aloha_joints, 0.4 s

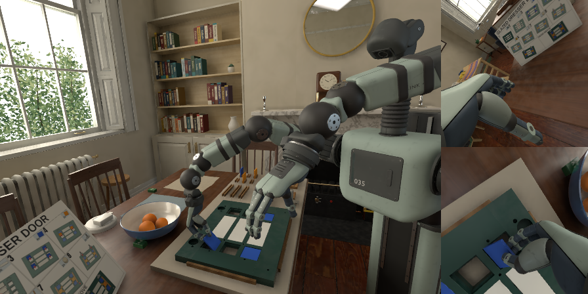R joints 114 7 -21 62 -37 -53 60, 559 -274 70, -47 52 -72, 50 -51 -70, 4, tips 13 30 103, 19 47 104, 5 46 104, -9 37 47. L joints 157 0 30 95 29 -25 3, 554 71 303, 0 0 -100, -100 0 0, 81, tips 13 10 103, 18 -89 104, 3 -89 105, -11 -90 102. Torso joints 643. Base. Camera 802 386 539, -42 -88 -23, -90 44 -6
[2.742, 0.002, 0.530, 1.664, 0.507, -0.444, 0.050, 1.00, 0.013, 0.010, 0.103, 0.018, -0.089, 0.104, 0.003, -0.089, 0.105, -0.011, -0.090, 0.102, 1.997, 0.123, -0.373, 1.079, -0.646, -0.931, 1.054, 0.05, 0.013, 0.030, 0.103, 0.019, 0.047, 0.104, 0.005, 0.046, 0.104, -0.009, 0.037, 0.047, 0.643, 0.000, 0.000, 0.000]

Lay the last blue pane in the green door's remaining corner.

[2.741, 0.002, 0.530, 1.664, 0.507, -0.443, 0.050, 1.00, 0.013, 0.010, 0.103, 0.018, -0.089, 0.104, 0.003, -0.089, 0.105, -0.011, -0.090, 0.102, 2.031, 0.045, -0.447, 1.166, -0.601, -0.818, 1.046, 0.12, 0.013, 0.028, 0.103, 0.019, 0.050, 0.105, 0.005, 0.049, 0.104, -0.009, 0.037, 0.047, 0.643, 0.000, 0.000, 0.000]
